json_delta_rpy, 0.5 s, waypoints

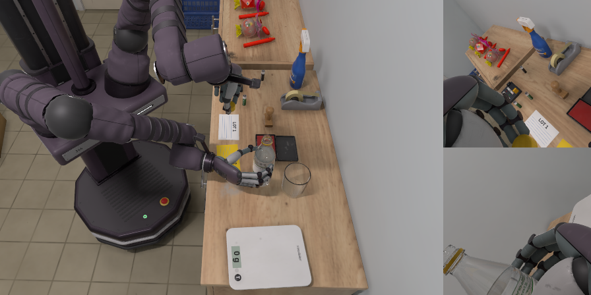R 652 232 122, 37 93 0, 93 -37 0, 60, tips 15 5 139, 21 79 141, 4 79 141, -12 79 136, -28 79 120. L 549 191 302, 0 0 -100, 50 -87 0, 23, tips 15 -23 139, 21 -61 141, 4 -61 141, -12 -55 136, -27 -58 121. Camera 957 -222 884, -44 41 -80, 69 73 -1

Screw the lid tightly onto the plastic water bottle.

{"right": {"position": {"x": -0.4, "y": 0.2, "z": -0.4}, "rotation": {"roll": -0.3, "pitch": -0.4, "yaw": -0.4}, "grip": 0.35, "thumb": {"thumb_x": 1.2, "thumb_y": 28.5, "thumb_z": -3.3}, "index": {"index_x": -1.0, "index_y": -15.7, "index_z": -3.6}, "middle": {"middle_x": 0.0, "middle_y": -8.3, "middle_z": -2.3}, "ring": {"ring_x": 0.0, "ring_y": -4.6, "ring_z": -0.1}, "little": {"little_x": 0.0, "little_y": -1.5, "little_z": 0.0}}, "left": {"position": {"x": 0.5, "y": 0.3, "z": -0.1}, "grip": 0.07, "thumb": {"thumb_x": 1.3, "thumb_y": -21.8, "thumb_z": -6.2}, "index": {"index_x": -1.0, "index_y": 14.8, "index_z": -5.1}, "middle": {"middle_x": 0.0, "middle_y": 9.9, "middle_z": -3.2}, "ring": {"ring_x": 0.0, "ring_y": 0.1, "ring_z": 0.0}}}
